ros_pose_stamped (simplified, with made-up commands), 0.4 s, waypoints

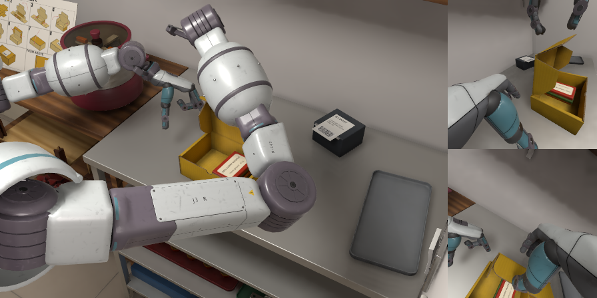R 752 -63 283, -8 1 -100, 100 5 -8, 59, tips 22 18 153, 29 97 154, 6 97 154. L 753 89 97, -22 -38 -90, -82 57 -4, 77, tips 21 8 153, 21 -124 154, 9 -55 92. Base. Camera -144 -808 1085, 58 48 -66, 63 -78 -2
right_pose: {position: {x: 0.7524, y: -0.0627, z: 0.2828}, orientation: {x: -0.690, y: -0.722, z: 0.027, w: 0.032}}
right_gripper: {position: 0.0585}
right_thumb: {thumb_x: 0.0215, thumb_y: 0.0184, thumb_z: 0.1529}
right_index: {index_x: 0.0294, index_y: 0.0972, index_z: 0.1543}
right_middle: {middle_x: 0.0058, middle_y: 0.0974, middle_z: 0.1542}
left_pose: {position: {x: 0.7531, y: 0.0894, z: 0.0968}, orientation: {x: 0.448, y: -0.865, z: 0.124, w: 0.191}}
left_gripper: {position: 0.0768}
left_thumb: {thumb_x: 0.0212, thumb_y: 0.0077, thumb_z: 0.1533}
left_index: {index_x: 0.0212, index_y: -0.1243, index_z: 0.1544}
left_middle: {middle_x: 0.0089, middle_y: -0.0547, middle_z: 0.0925}
base: {forward: 0.0000, left: 0.0000, turn_left: 0.000}

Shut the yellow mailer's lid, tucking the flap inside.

right_pose: {position: {x: 0.7651, y: -0.0571, z: 0.2673}, orientation: {x: -0.687, y: -0.719, z: 0.070, w: 0.076}}
right_gripper: {position: 0.0587}
right_thumb: {thumb_x: 0.0216, thumb_y: 0.0187, thumb_z: 0.1529}
right_index: {index_x: 0.0293, index_y: 0.0969, index_z: 0.1544}
right_middle: {middle_x: 0.0059, middle_y: 0.0968, middle_z: 0.1542}
left_pose: {position: {x: 0.7536, y: 0.0200, z: 0.0702}, orientation: {x: 0.452, y: -0.863, z: 0.127, w: 0.186}}
left_gripper: {position: 0.0836}
left_thumb: {thumb_x: 0.0212, thumb_y: 0.0135, thumb_z: 0.1520}
left_index: {index_x: 0.0212, index_y: -0.1290, index_z: 0.1529}
left_middle: {middle_x: 0.0089, middle_y: -0.0543, middle_z: 0.0922}
base: {forward: -0.0001, left: 0.0000, turn_left: 0.000}
